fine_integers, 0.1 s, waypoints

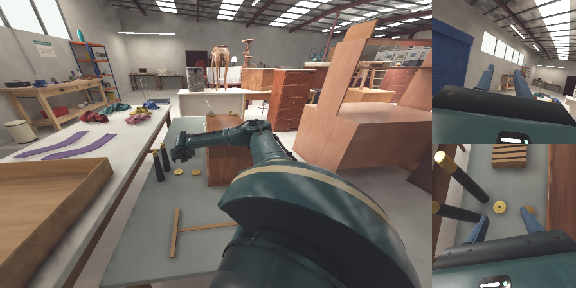R 558 -551 140, 50 -40 -77, -62 -78 0, 68. L 521 260 586, 89 -9 46, -10 -100 0, 42. Base. Head -60 29. Camera 75 -79 584, 44 -76 -48, -87 -50 0
55839,-55107,14029,26094,-9056,9325,6822,52067,26008,58611,15951,-815,26115,4190,0,0,0,-10466,4985

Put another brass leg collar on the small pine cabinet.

51363,-58043,7881,24046,-12074,8691,6822,52091,26003,58536,15938,-814,26068,4190,59,7,-2,-10439,4992
